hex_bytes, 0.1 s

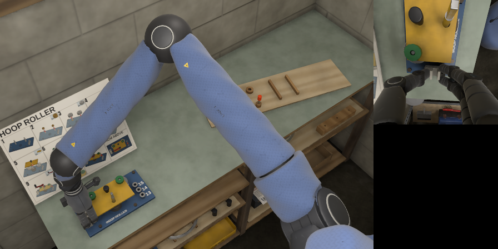R -361 1353 679, 0 100 -1, 59 0 -81, 18, tips 0 -24 176, 15 17 178, -15 18 178. Base. Camera 1407, -1 79 62, 100 2 0

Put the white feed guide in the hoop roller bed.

8007FE7F9800800800DE48007DC80980081B80780081B807800800800
